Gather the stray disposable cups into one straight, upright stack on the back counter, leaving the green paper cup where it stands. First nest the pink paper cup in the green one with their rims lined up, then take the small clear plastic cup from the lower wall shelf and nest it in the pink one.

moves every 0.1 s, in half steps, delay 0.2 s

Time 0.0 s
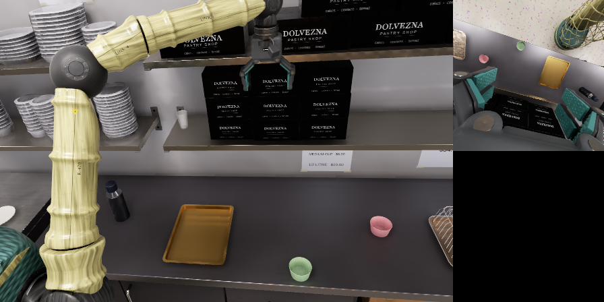C533 R520592475500600501401500514112e413552423

hold
R502502499
R504508500502502499500
R514522502502504499500
R526536502503508496500
R538554503504512495500
R549568504506514495500e521516519
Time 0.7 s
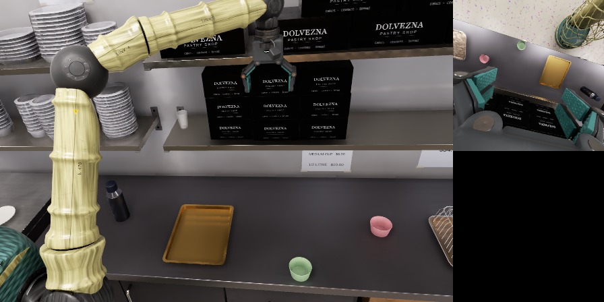C533 R522594475501600502401500516112e414552424

R556578505508516494500e526520525
R561584505508518494500e529522526
R562588507510518493500e533522526
R562588507510518493500e535526525
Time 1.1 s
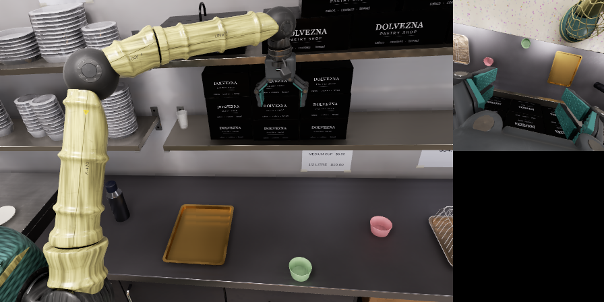C533 R532608476504600506403503526112e419556428

R561588505510518493500e537528524
R561588505510518493500
R562588507509518491500
R562588507509518491500
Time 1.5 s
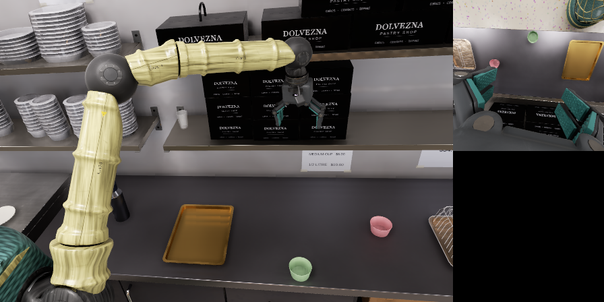C533 R548630478510599512409505541112e429563434

R562588507510518493500e545538526
R564588506510518493500
R564588506507518492500
R561586505509518491500
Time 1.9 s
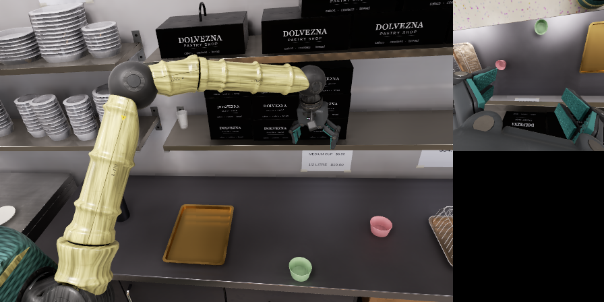C533 R560647479516598516415506552112e437569438

R561586505510518493500e547546521
R561586505510520493500e550552524
R562588507509520491500e550554519
R562588507509518491500e550554515
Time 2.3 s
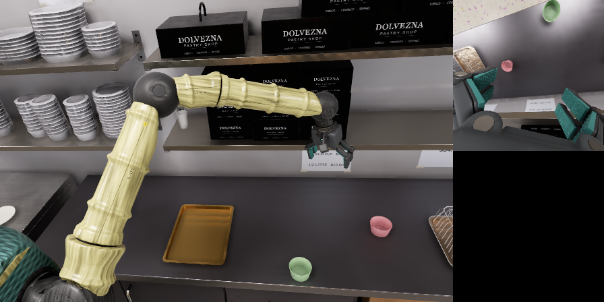C533 R576668480523595519424506565112e451582444

R563586504510518493500e554558513
R564586506510518493500e554562513
R562586507509518491500e553564511
R562586507509518491500e550568510
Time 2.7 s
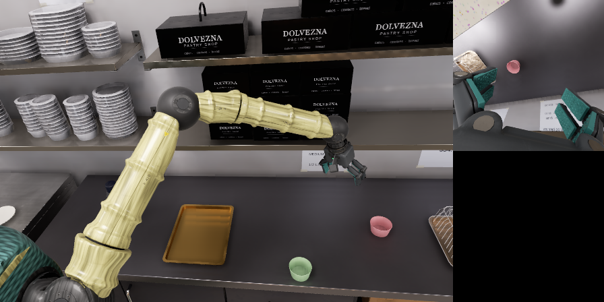C533 R588685482530593520433505574112e460591446

R559586506510518493500e551572508
R562588507510516493500e550578506
R561588509509514491500
R557588511508514494500
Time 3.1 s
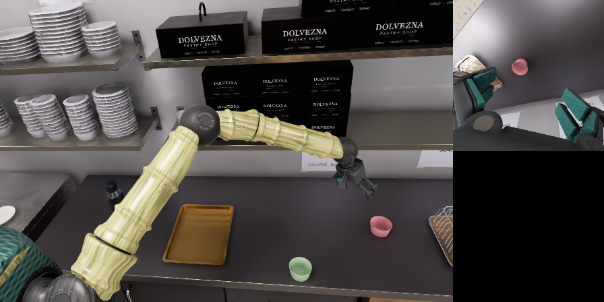C533 R602705483537591521444503583112e471607449

R556588512506512495500
R555588515504508495500
R551586517504506495500e544604493
R547584517504504495500e540606491
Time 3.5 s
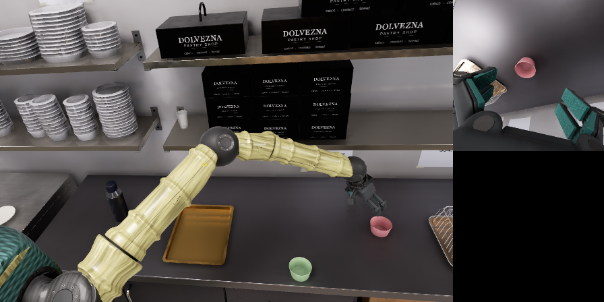C533 R615724485542588521453501588112e483626450

R538572517
R529554512
R516532510502500499500
R505514506
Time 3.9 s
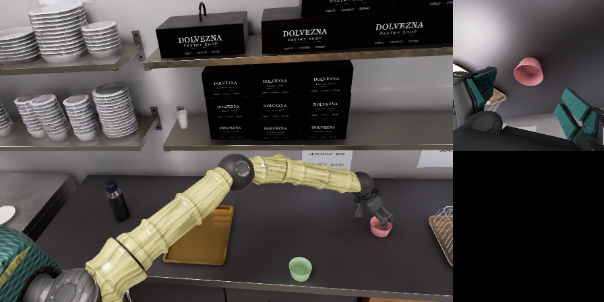C533 R627745489545587521456501590112e493653446

hold
R488492504
R486488503
hold
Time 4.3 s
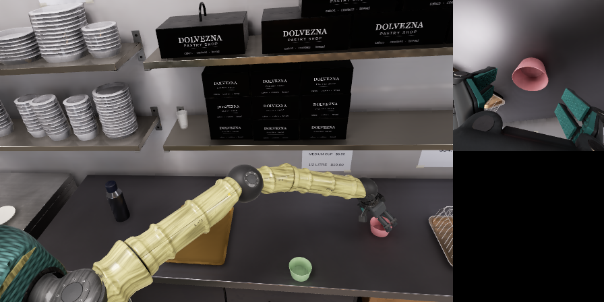C533 R631749490544587521457500590112e492653447

hold
R489494501
R492500502500500500496
R499512503
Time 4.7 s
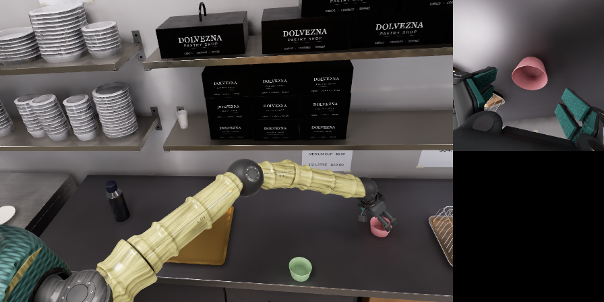C533 R630748490545587521457500590112e490650448

R507524505502500499494
R514536506
R520542508
R521542505500500500500
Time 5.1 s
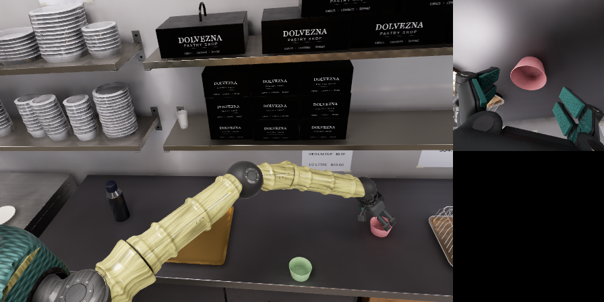C533 R630750491545587521457500590104e492653447

R517538503
R512530501
R507518496
R500510496
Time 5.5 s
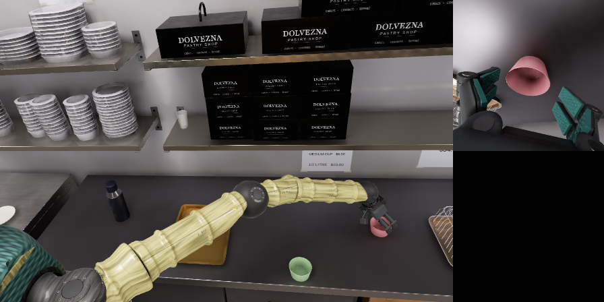C533 R634757493545587521457501590104e498670440

R496504497
hold
R490496498502500499467
hold
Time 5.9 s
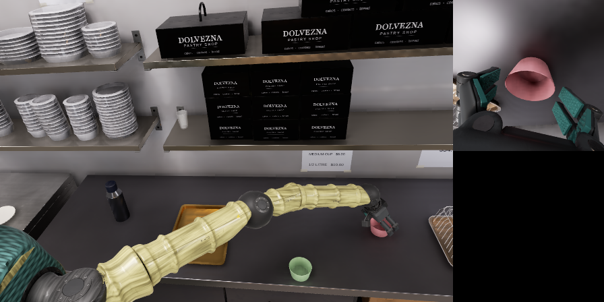C533 R636760493545587521457500590104e501675437

hold
hold
R486492498
hold
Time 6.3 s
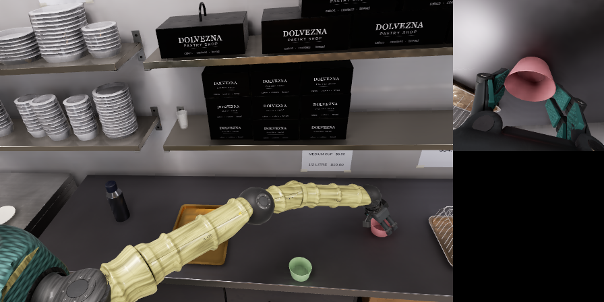C533 R637760493545587522457500590079e499670440

hold
hold
R487498493500500500496
hold
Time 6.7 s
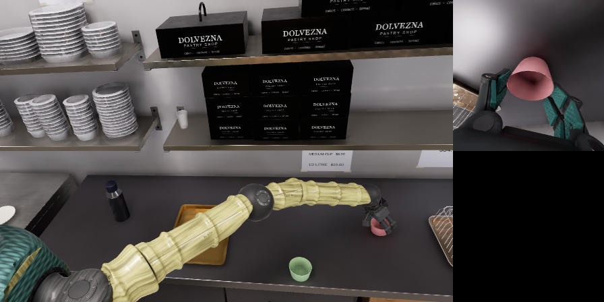C533 R637759494545586522456500590074e498669441

hold
R486504485
R486498485
R482480487
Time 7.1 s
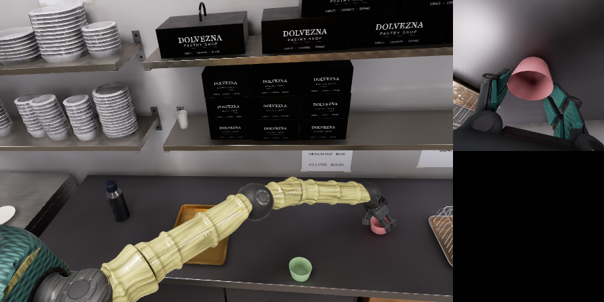C533 R636758495545586522456500590073e498669441

R477460485
R463446485
R447442480e485468514
R429446471e477458521
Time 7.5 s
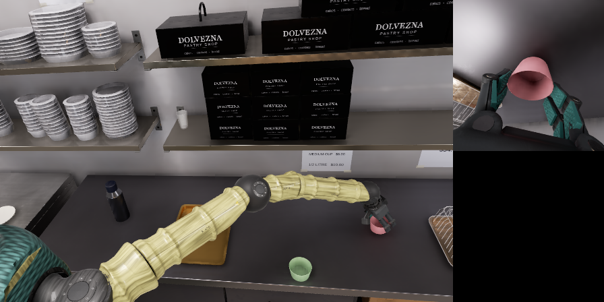C533 R634754492545587522457500590073e495660444

R410466465
R398484458
R393496453
R395504453e501452479
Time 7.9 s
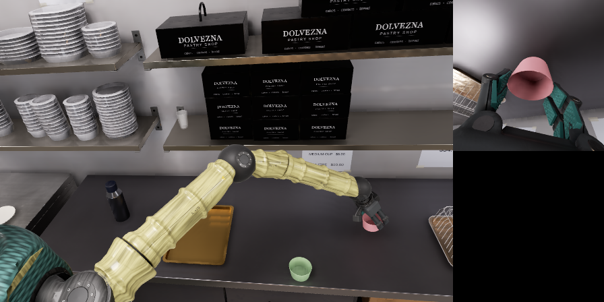C533 R618744484546586522457500590073e481628452

R401508452e510456470
R407510451e518450455
R417512452e528448441
R427514454e539446422
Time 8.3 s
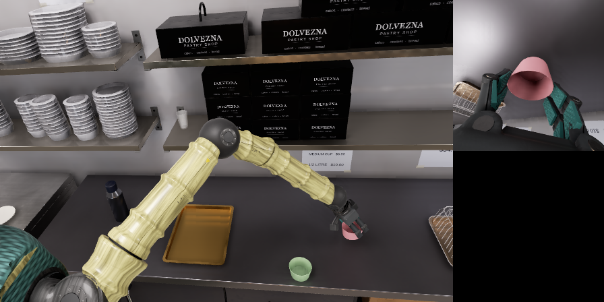C533 R597742475546586522457500590073e477612447

R440518457e548446401
R446518460e556454381
R437506465e554464378
R413496461e539468388
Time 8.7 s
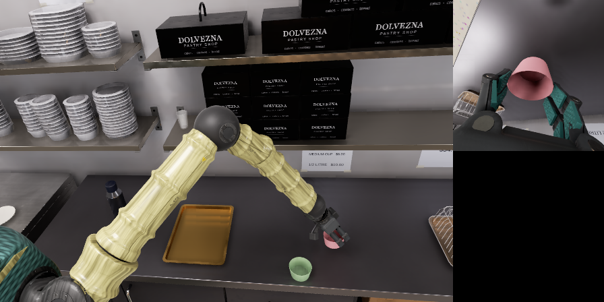C533 R578744464546586522457500590073e490595419

R397492456e527474403
R392492456e525484413
R397494461e524494427
R413496466e520504447
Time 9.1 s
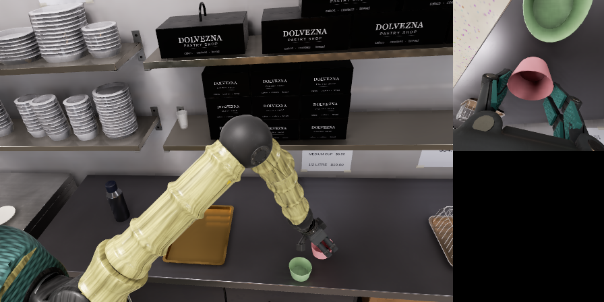C533 R561745455545587522457500590073e497587394

R433498474e517510467
R458500483e514512484
R479504490e512514496
R495506496e510514502
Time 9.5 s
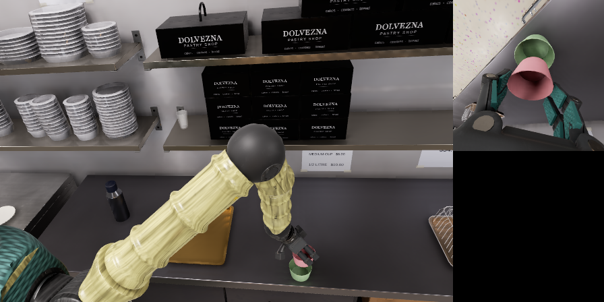C533 R546744449545586522457500590073e498586385

Re511514503
hold
hold
hold
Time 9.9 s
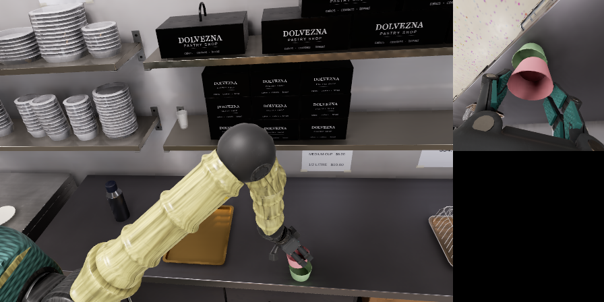C533 R542743448546586521457500590073e499587384

R499500498500498500500
R493496499
R495498498
R499504498
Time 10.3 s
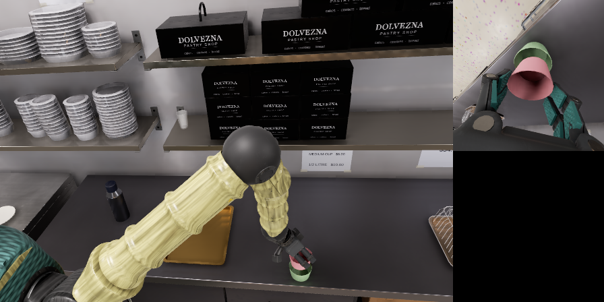C533 R545745448545587522457500590073e500587384

R504516495
R506526495
R506534495
R507536496
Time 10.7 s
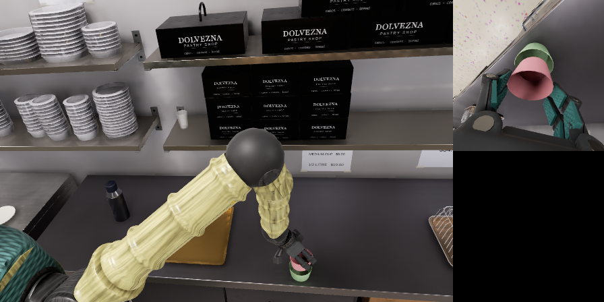C533 R545748447545587522456500590073e503591383

R508534498
R504528498
R497514499
R494504501502500499529
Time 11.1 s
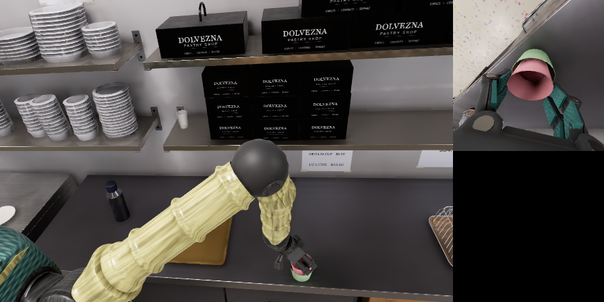C533 R546754446545587521456500590073e506596382

R494504501
R496504500500500500500
hold
hold
